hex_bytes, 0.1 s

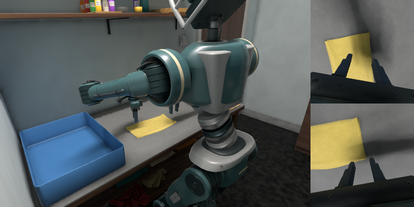R 94 490 1017, -3 100 7, 79 -2 62, 37. L -134 506 969, 0 100 1, -24 -1 97, 50. Base. Camera 570, -1 40 92, 100 4 0

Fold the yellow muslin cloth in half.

800800800800800800AA77CE83B7DD8038018CD8E3800800800
